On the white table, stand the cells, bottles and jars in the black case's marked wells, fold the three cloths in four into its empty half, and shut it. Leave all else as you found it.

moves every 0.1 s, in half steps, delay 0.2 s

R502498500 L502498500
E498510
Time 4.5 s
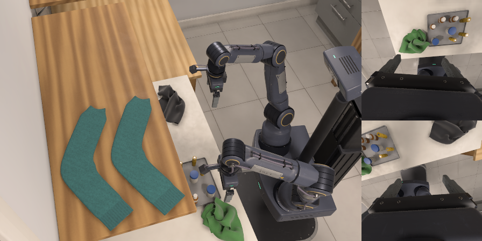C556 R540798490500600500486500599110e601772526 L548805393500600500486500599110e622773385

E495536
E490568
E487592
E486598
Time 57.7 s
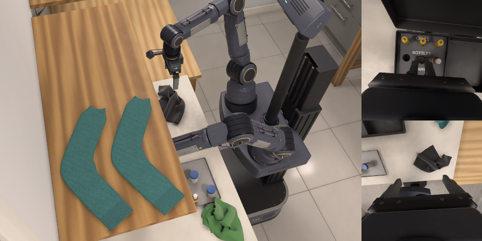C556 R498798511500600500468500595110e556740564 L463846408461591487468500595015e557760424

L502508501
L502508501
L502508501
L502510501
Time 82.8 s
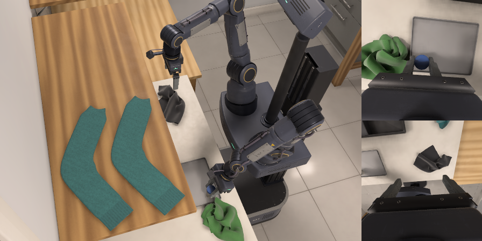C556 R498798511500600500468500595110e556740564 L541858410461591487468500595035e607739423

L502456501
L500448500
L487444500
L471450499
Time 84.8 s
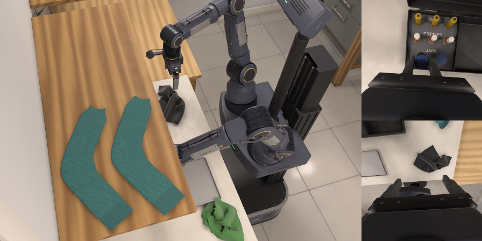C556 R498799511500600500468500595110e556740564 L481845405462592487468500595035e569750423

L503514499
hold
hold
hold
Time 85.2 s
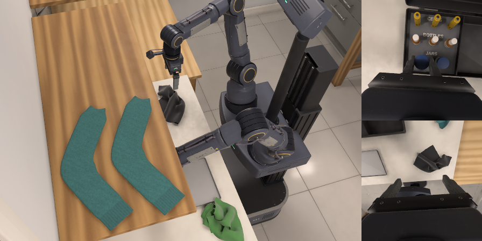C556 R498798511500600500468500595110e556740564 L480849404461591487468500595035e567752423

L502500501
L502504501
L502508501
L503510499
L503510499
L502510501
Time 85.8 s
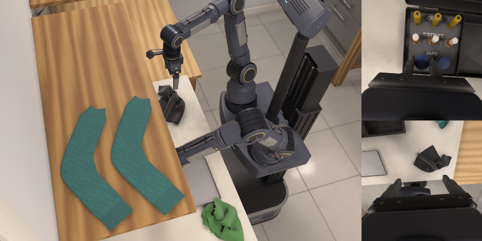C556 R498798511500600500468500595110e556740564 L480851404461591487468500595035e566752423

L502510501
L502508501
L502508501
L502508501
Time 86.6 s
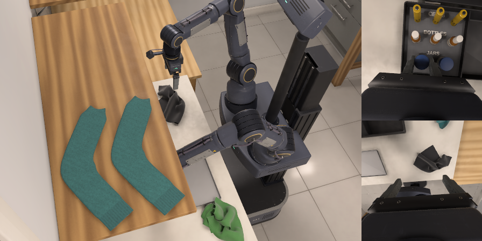C556 R498798511500600500468500595110e556740564 L480855404461591487468500595035e564754423

L502508501
L503510499
L503508499
L502498501
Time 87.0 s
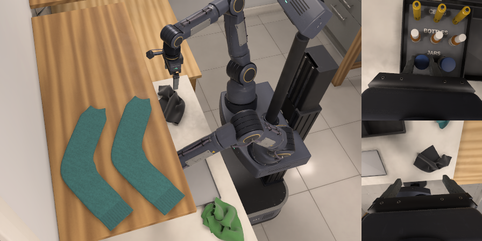C556 R498798511500600500468500595110e556740564 L480858404461591487468500595035e563755423

hold
hold
hold
hold
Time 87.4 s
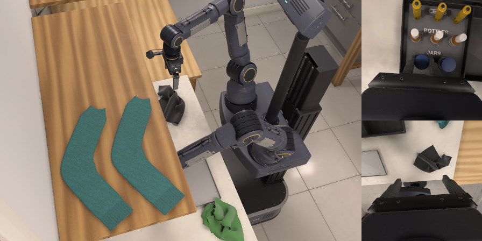C556 R498798511500600500468500595110e556740564 L480858404461591487468500595035e563755423

hold
L502498501500500500511
hold
hold
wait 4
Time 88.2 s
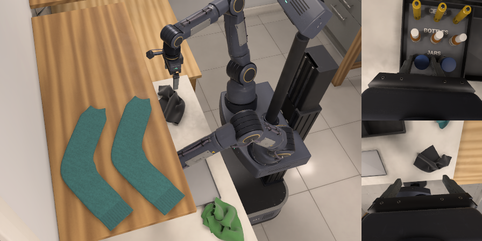C556 R498798511500600500468500595110e556740564 L480858404461591487468500595046e563755423

hold
R500502506500504500497 L503488499
R498508512500510500490 L503476499
R498512518500516500500 L502460501
R496516524500522500490 L501450503
R492520529499526502500 L501440504
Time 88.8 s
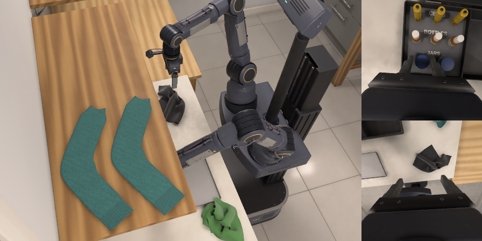C556 R497800513501600500475500597100e557740565 L480853404461591487468500595046e565753423

R490526535499530502493 L503436509500500500497
R489532539500532500500 L509446522501500496497
R489534539500532500492 L514464534503500492500
R489538539500532500500 L514476545503500492500
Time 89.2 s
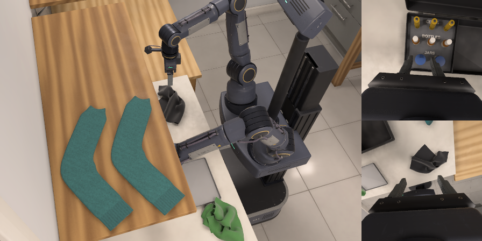C556 R495806521500600500496500600084e558740566 L481841406462592488468500595046e571749425

R491538539500532500493 L517482550503500492500
R490540541500532500500 L520484553503500491500
R489538540499532502493 L520484553503500491496
R489538539499532502500 L518484553503500491500
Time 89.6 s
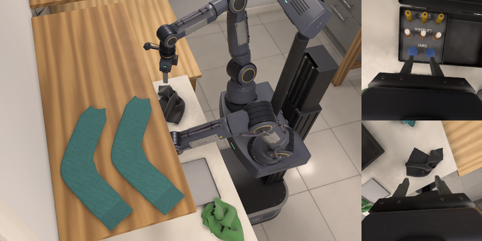C556 R492815529500600500520500598069e559740567 L484836417468594490468500595043e573746429

R491540539502532501492 L518484553503500491500
R489540539502532501500 L519484555503500491500
R489538539500532500493 L518484553503500491496
R489540540500532500500 L519482555503500491500
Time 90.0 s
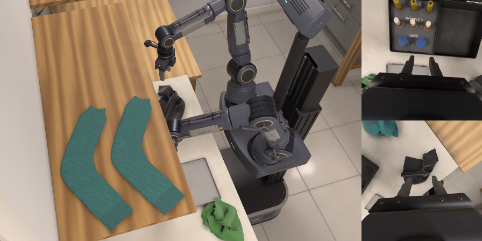C556 R489824537500600500543500590054e558740568 L488833428475596492468500595039e575744432

R491540539500532500492 L519484555503500491500
R491538539500532500500 L518484553503500492500
R490538537499532502493 L519484551503500492497
R490542535499530502500 L518486553503500491500
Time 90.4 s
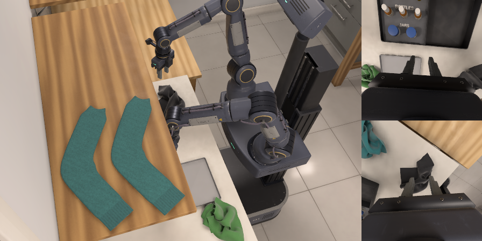C556 R487832546501600500564500577039e555741568 L492830440481598493468500595035e575743436

R492548531500528500500 L516488558504500489500
R496560520500518500500 L511496561504504487500
R499570510 L510504565505508485500
R501570504 L509508560505510485500
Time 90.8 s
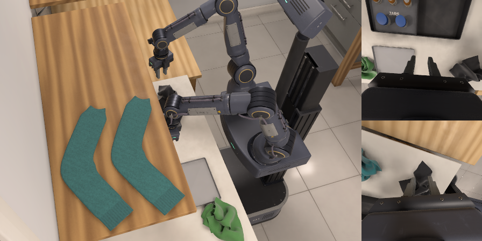C556 R485844553500600499578500563032e549743567 L495828453489599496469500595032e574744440

R502558501 L506506551504510489500
R503544499 L504504537503506491500
R503532499 L504504527503504492500
R503514499 L504502514
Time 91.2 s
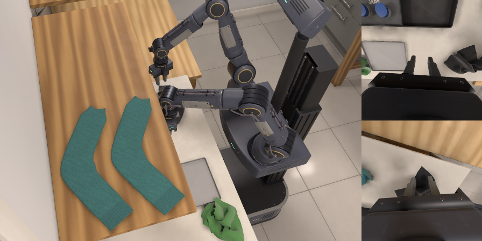C556 R485857553500600500578500563032e541746565 L496829464499600499475501597032e568746444

hold
L503498499
hold
hold
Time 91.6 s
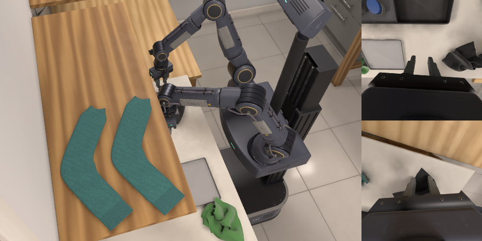C556 R485859553500600500578500563032e540746565 L496830466500600500476500597032e567747445

hold
L503498497
R503496497
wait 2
L503500499
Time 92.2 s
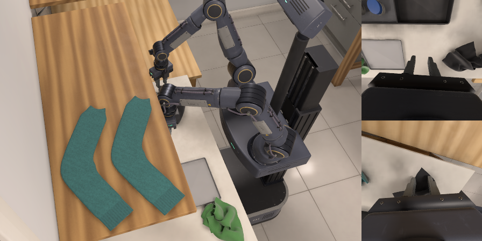C556 R485859553500600500578500563032e541746565 L496830466500600500476500597032e567746445

hold
R503502499
R502506501
R502512501
R503516499
R503518499
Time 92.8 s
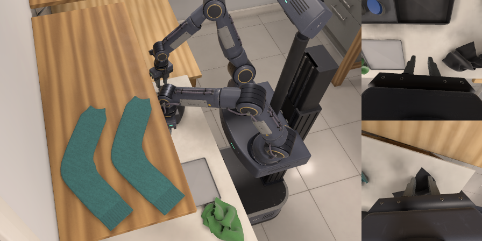C556 R485860553500600500578500563032e539747565 L496830466500600500476500597032e567747445

R502514501
R502508501
L503498499
hold
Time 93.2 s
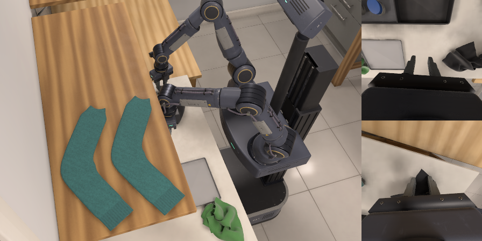C556 R485864553500600500578500563032e537748564 L496830466500600500476500597032e567747445

hold
R501500498
R501504498
R503506499
R503506499
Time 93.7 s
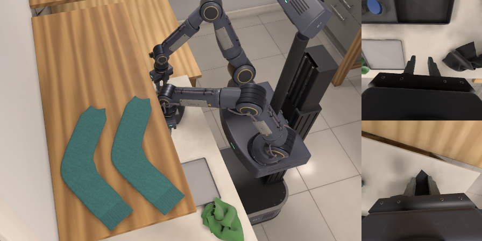C556 R485864553500600500578500563032e537748564 L496830466500600500476500597032e567746445

R503506499
R502506501
R502508501
R503508499
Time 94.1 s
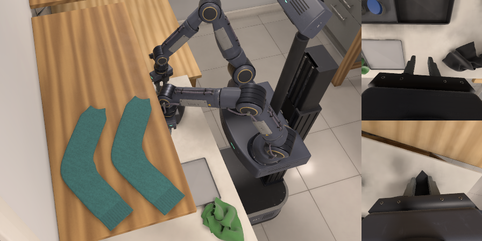C556 R485866553500600500578500563032e536748564 L496830466500600500476500597032e567746445

R503506499
R503498499
hold
hold
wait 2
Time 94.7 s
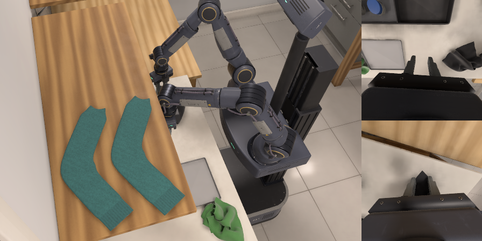C556 R485867553500600500578500563032e535749564 L496830466500600500476500597032e567747445

hold
hold
R501502498
hold
R503502499
R503502499500500500496
hold
R503504499
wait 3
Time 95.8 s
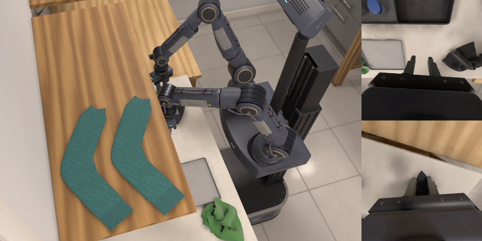C556 R485867553500600500578500563028e535749564 L496830466500600500476500597032e567747445

R503502499500500500495
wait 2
R503504499
R502504501500500500495
hold
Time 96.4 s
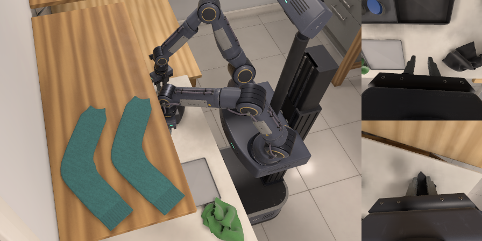C556 R485867553500600500578500563023e535749564 L496830466500600500476500597032e567747445

hold
hold
R503502499502500501495
hold
R503504499
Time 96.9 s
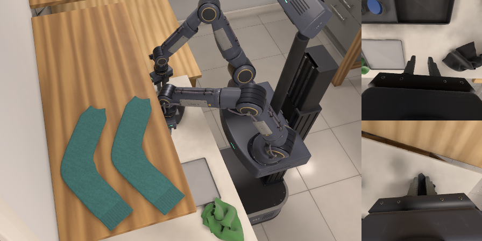C556 R485867553500600500578500563014e535749563 L496830465500600500476500597032e567747445

hold
R502504501500500500493
R502504501500500500493
hold
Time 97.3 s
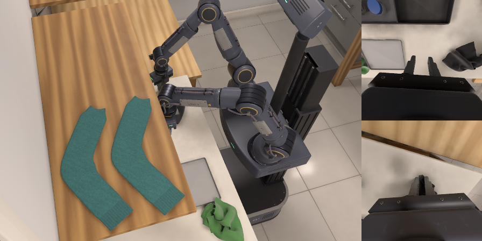C556 R485867553500600500578500563008e535749563 L496830466500600500476500597032e567747445

hold
R502502501
hold
hold
R504504501
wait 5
R502502501500500500500
hold
R502504501
hold
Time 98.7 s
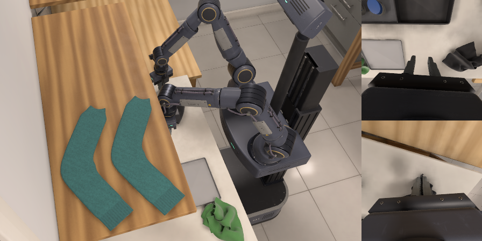C556 R485867553500600500578500563005e535749563 L496830465500600500476500597032e567747445

hold
hold
hold
hold
hold
hold
R502502501
hold
hold
R504504501
hold
hold
hold
hold
R502502501
hold
R503504499
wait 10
R502502501
hold
hold
R502504501
hold
hold
hold
hold
hold
hold
R502496501 L498502512
R503486503 L494506525
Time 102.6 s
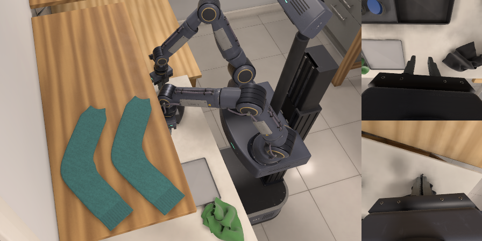C556 R484867553500600500578500563005e535749563 L496830465500600500476500597032e567747445

R502476507 L489510540
R499468510 L485512552
R499472516500500500495 L481516568500504500500
R499478523 L478520577500508500500
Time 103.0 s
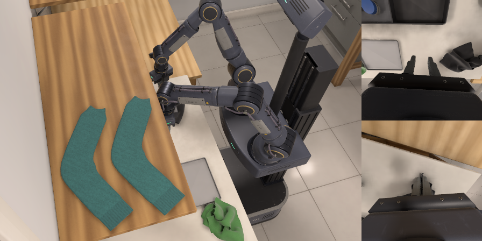C556 R484864554500600500578500563004e538747564 L494832472500600500476500597032e563749449

R499484527 L476524583500510500500
R499486527 L477522581501510503500
R499488527 L477522581501512503500
R499488527 L477522581502512501500
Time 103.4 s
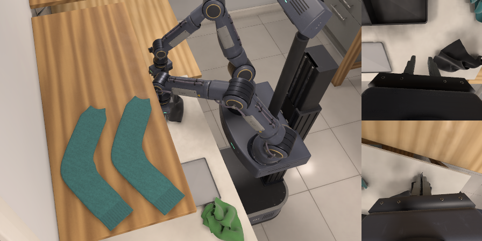C556 R484859559500600500578500563003e541746566 L488836489501600499482501598032e556755460

R500488525 L478524577500510500500
R500488525 L479530575500508500500
R499492521 L481540568501506503500
R501494515 L483552558
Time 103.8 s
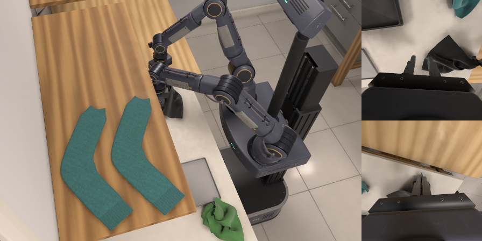C556 R483857565500600500578500563003e542746568 L483842506501600499490501599032e549766471

R501496511 L486554548
R499496508 L489548539500500500500
R501496504 L492536529
R503496503 L496526520
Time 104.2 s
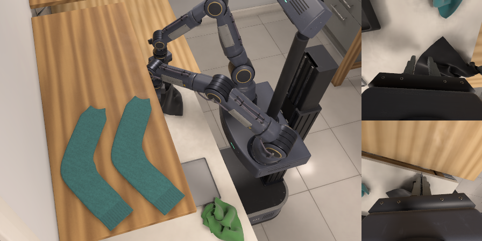C556 R483856569500600500578500563003e542746569 L479852518500600500491500600032e544777479

L499512508
hold
L503498499
hold
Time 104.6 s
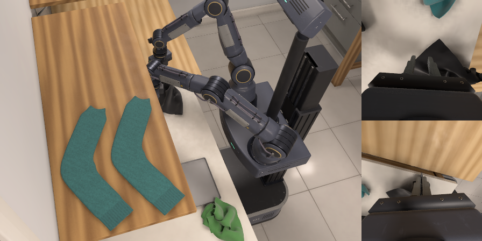C556 R483856569500600500578500563003e543746569 L478857522500600499492501600032e543781482

L502498501
L496502505501498504500
L492506512499494508500
L484512522497492514500
L478516528499492516500
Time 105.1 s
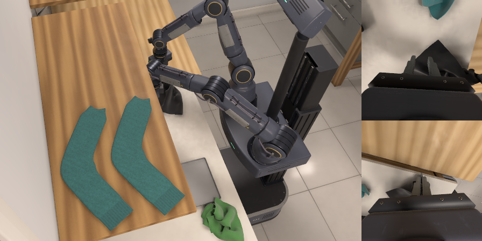C556 R483856569500600500578500563003e543746569 L477858524497600499489500599032e543781483

L475518532498490518500
L476516528498490518500
L481512525499492516500
L486508516498494512500
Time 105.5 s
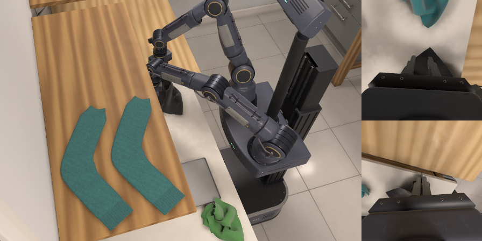C556 R483856569500600500578500563003e543746569 L471862530485599497482500598032e544786489

L495504509
hold
hold
hold
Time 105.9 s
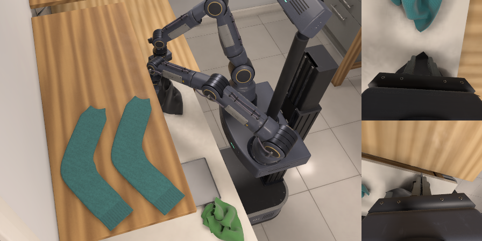C556 R483856569500600500578500563003e543746569 L469864533480598495480500598032e544789492

hold
L503502499
L503506497
L503508497
L503506499
L503504499
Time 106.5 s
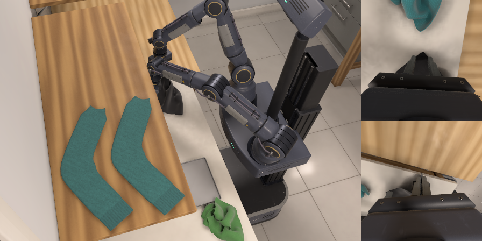C556 R483856569500600500578500563003e543746569 L469865533480598496480500598032e544789492

L503506499
L503506499
L503506499
L503498499
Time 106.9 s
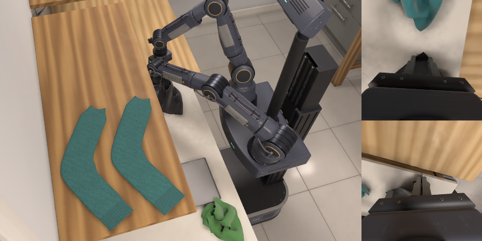C556 R483856569500600500578500563003e543746569 L469866533480598496480500598032e544790492

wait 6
L503502499
L503504499
L503506499
L501506498500498500492
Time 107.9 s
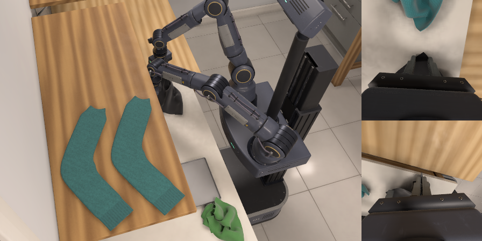C556 R483856569500600500578500563003e543746569 L469866533480598496480500598032e544790492

hold
L503506499500500500500
hold
hold
hold
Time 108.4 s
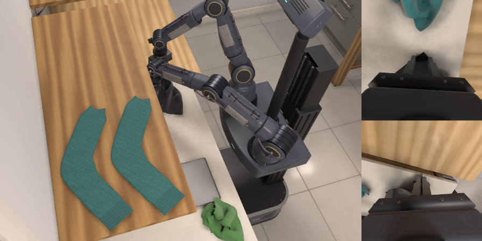C556 R483856569500600500578500563003e543746569 L469866533480598496479500598025e544790492

L503506497500500500493
hold
hold
hold
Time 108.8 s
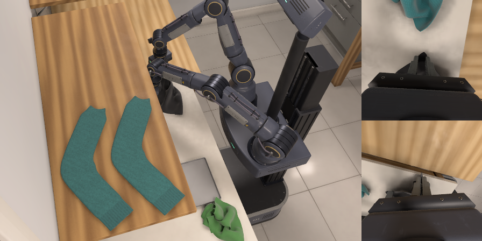C556 R483856569500600500578500563003e543746569 L469866533480598496479500598018e544790492

L503506497500500500491
L503506497500500500491
L503506499500500500495
hold
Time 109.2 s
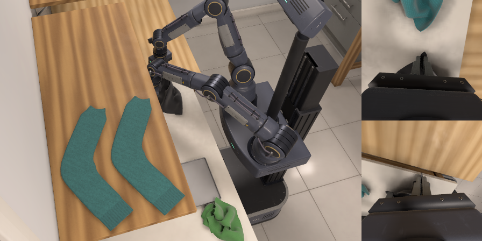C556 R483856569500600500578500563003e543746569 L469866533480598496479500598008e544790492

hold
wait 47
L503494499
L503488497
L503478499
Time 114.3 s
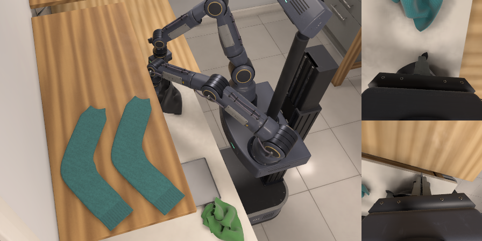C556 R483856569500600500578500563003e543746569 L469866533480598496479500598000e544790492

L504470499
L503470499
L503476499
L503488499
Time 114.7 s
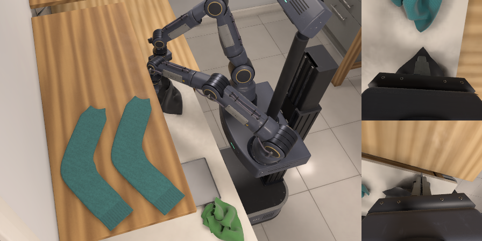C556 R483856569500600500578500563003e543746569 L469861533480598496479500598000e544787492

hold
hold
L503498497
R504498495 L504498493 B500498500
R506498487 L506498489 B500495500
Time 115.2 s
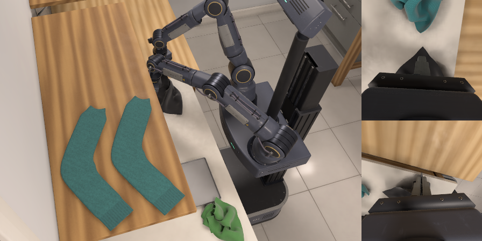C556 R483856569500600500578500563003e543746569 L469860533480598496479500598000e545787492

R508498484 L508498484 B500492500
R509498480 L510498478 B500489500
R511498474 L509498473 B500487500
R511498474 L511498474 B500487500
